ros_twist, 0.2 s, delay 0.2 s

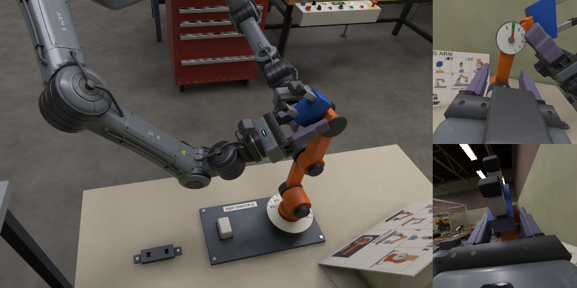R 631 -63 1161, 54 68 49, 78 -62 0, 56. L 611 1 1084, 77 -63 0, -63 -77 0, 64. Base. Camera 748 -575 1558, -40 57 -72, 79 61 5

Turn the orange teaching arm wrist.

right_twist: {linear: {x: 0.000, y: 0.000, z: -0.001}, angular: {x: 0.07, y: -0.08, z: -0.01}}
right_gripper: {position: 0.046}
left_twist: {linear: {x: 0.027, y: -0.020, z: 0.001}, angular: {x: 0.00, y: 0.00, z: 0.00}}
left_gripper: {position: 0.064}
cmd_vel: {linear: {x: 0.000, y: 0.000}, angular: {z: 0.00}}
